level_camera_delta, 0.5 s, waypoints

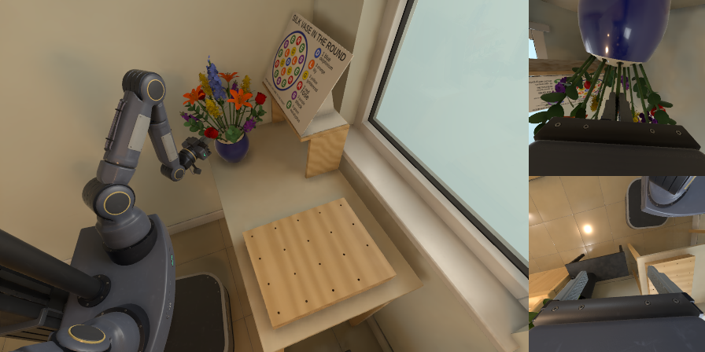R -156 397 -112, 0 100 0, -20 0 98, 110. L -255 670 783, 57 -7 82, -81 8 58, 5. Base. Camera 806, -4 77 63, 100 6 0

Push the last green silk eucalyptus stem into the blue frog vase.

R500500500 L511523512500500500495 B500500500
